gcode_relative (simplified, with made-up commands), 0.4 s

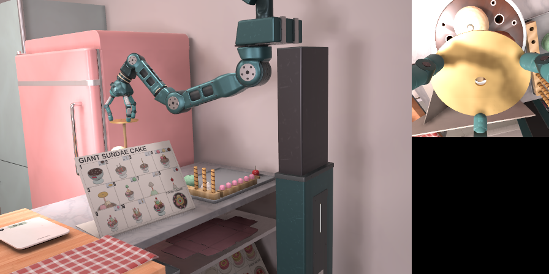R 660 127 362, 1 -2 -100, -79 -62 0, 97, tips 0 -54 153, 50 29 152, -51 30 152. Base. Camera -756 1314 563, 62 -76 -16, -78 -63 -4

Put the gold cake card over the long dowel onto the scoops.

G91 G1 X-0.4 Y0.2 Z-9.8 A0.0 B0.0 C0.0 S82.5
